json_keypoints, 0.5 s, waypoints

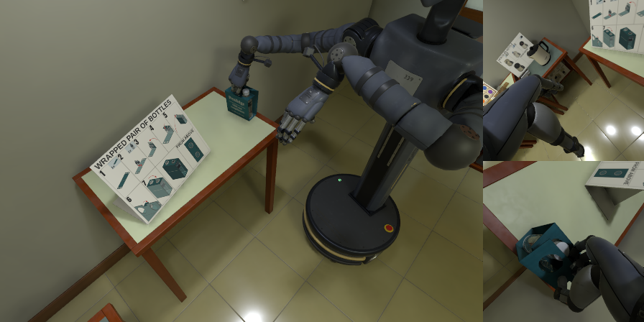R 380 -557 138, -29 -40 -87, 84 34 -43, 6, tips 16 31 107, 18 63 109, 7 42 71, -10 40 65, -21 39 59. L 508 -23 382, 0 0 -100, -100 0 0, 96, tips 15 12 123, 21 -106 124, 4 -106 125, -13 -107 122, -28 -104 102. Base. Camera 928 425 981, -29 -56 -78, -86 51 -5
{"right": {"points": [414.4, -509.2, 243.1, 368.9, -561.1, 144.1, 390.9, -552.1, 132.8], "thumb": [16.2, 31.2, 107.1], "index": [17.5, 62.7, 109.4], "middle": [6.9, 42.3, 70.5], "ring": [-9.6, 40.3, 64.7], "little": [-20.9, 39.0, 58.6]}, "left": {"points": [508.1, -22.6, 502.2, 450.1, -22.8, 382.2, 566.1, -22.8, 382.2], "thumb": [15.1, 12.0, 123.1], "index": [21.1, -105.7, 124.2], "middle": [4.0, -106.2, 125.3], "ring": [-12.5, -106.9, 121.6], "little": [-28.1, -104.5, 102.2]}, "base": [0.0, 0.0, 0.000]}

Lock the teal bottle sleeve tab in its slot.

{"right": {"points": [399.2, -518.4, 258.9, 375.4, -560.2, 148.4, 396.4, -551.8, 143.1], "thumb": [17.8, 34.1, 106.1], "index": [17.7, 60.7, 108.1], "middle": [6.7, 43.1, 73.7], "ring": [-9.7, 40.4, 63.4], "little": [-21.5, 39.1, 57.8]}, "left": {"points": [508.5, -23.9, 502.0, 450.5, -24.0, 382.0, 566.5, -24.0, 382.0]}, "base": [0.1, 0.0, 0.000]}
